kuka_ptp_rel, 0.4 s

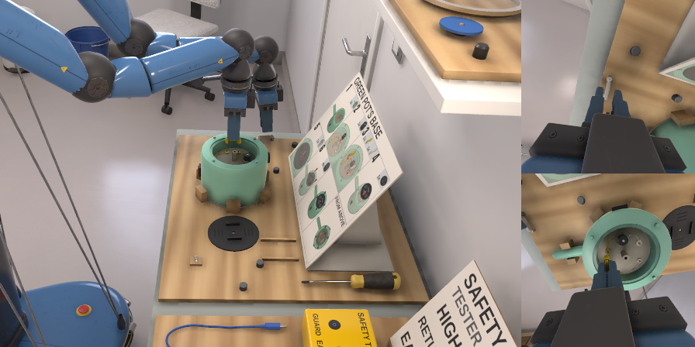R joints -37 41 59 0 -100 27, 547 136 153, 0 0 -100, 18 -98 0, 6. L joints 13 28 65 -1 -87 4, 609 340 64, 10 3 -99, 29 -96 0, 18. Torso joints 826. Base. Camera 710 -992 870, -6 81 -59, 99 13 7

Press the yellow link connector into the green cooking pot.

R: PTP_REL {A1 -0.08, A2 0.14, A3 -1.00, A4 -0.03, A5 0.84, A6 0.08}
R: GRIP(0.1)
L: PTP_REL {A1 0.07, A2 0.00, A3 -0.02, A4 0.04, A5 0.02, A6 -0.07}
